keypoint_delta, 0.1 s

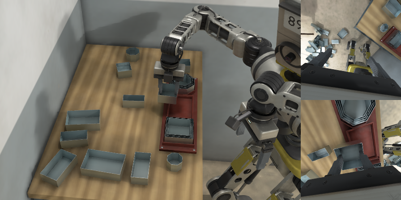R 76 960 1093, 0 100 0, 99 0 -17, 49. L 269 762 642, 0 100 0, -26 0 97, 110. Base. Camera 1065, 0 68 73, 100 -1 0

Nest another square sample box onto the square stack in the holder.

R514500435491500501513500501 L500499500499501500499501500 B500500500
